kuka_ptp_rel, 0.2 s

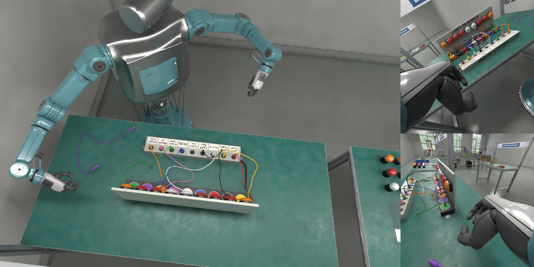R joints 16 62 14 52 103 -89 -37, 387 -558 161, -10 59 -80, 99 17 0, 9, tips 18 30 106, 18 64 107, 6 44 74. L joints -7 66 18 104 100 -76 -30, 372 402 188, -17 -20 -97, -77 64 0, 10, tips 18 -29 106, 18 -65 107, 6 -44 74. Torso joints 351. Base. Camera 888 -230 1293, -35 23 -91, 49 87 3

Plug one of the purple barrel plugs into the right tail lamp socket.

R: PTP_REL {A1 -0.76, A2 -0.02, A3 0.37, A4 1.44, A5 0.02, A6 0.46, A7 0.96}
R: GRIP(9.6)
L: PTP_REL {A1 0.60, A2 0.03, A3 -0.68, A4 -1.09, A5 0.31, A6 -0.07, A7 -0.81}
L: GRIP(9.9)
SET_base({forward -20.8, left -30.3, turn_left 0.25})
